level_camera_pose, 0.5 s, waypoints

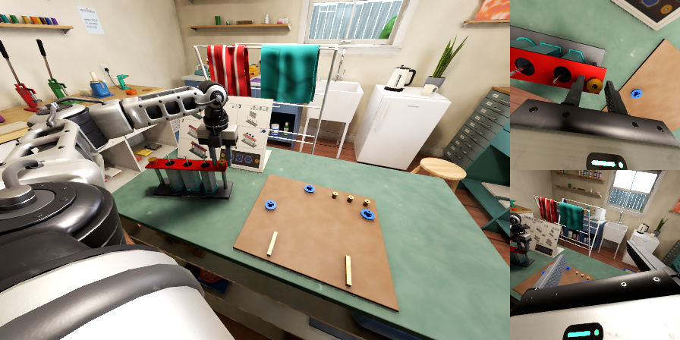R 354 4 74, -1 7 100, 91 -40 4, 110. L -109 325 469, 0 100 0, 100 0 -7, 38. Base. Head 41 38. Camera 461, 0 61 79, 100 0 0
R589501268499507600591460504110 L473581367500600500600500493038 B500500500 E500500

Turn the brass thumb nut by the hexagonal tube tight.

L473581367499600500553500585038 E499500
